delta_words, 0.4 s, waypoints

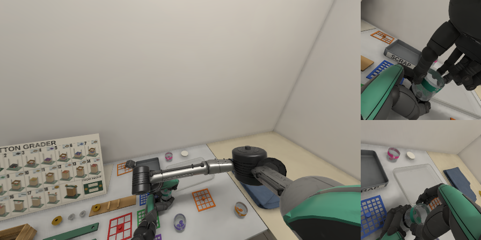R -54 519 313, 0 100 1, 64 0 77, 40, tips 15 17 124, 24 71 125, 6 73 125, -10 43 56, -22 42 51. L -46 571 318, 68 40 61, 67 0 -74, 32, tips 15 -21 124, 24 -65 125, 6 -70 125, -10 -42 56, -22 -42 51. Base. Camera 617, 1 48 87, 100 -2 0

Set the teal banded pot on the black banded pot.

R right 2 up 4 cw 1 close 15t501521496i499491498m499490497r500500500l501499501 L left 1 down 1 tipaway 0 close 15t504466488i498516495m499519493r500501500l501501501 B500500500
